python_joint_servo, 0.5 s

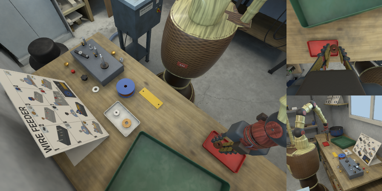R joints -27 25 37 83 -1 35 45, 556 259 877, 0 -1 -100, -30 -95 1, 30. Torso joints 268. Camera 748 3 1438, -40 -17 -90, -43 90 2
arm.servo_j([-0.463, 0.433, 0.639, 1.455, -0.022, 0.615, 0.782])
arm.gripper.move(0.030)
torso.move(0.268)

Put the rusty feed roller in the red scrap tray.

arm.servo_j([-0.609, 0.618, 0.601, 1.281, -0.007, 0.629, 0.915])
arm.gripper.move(0.024)
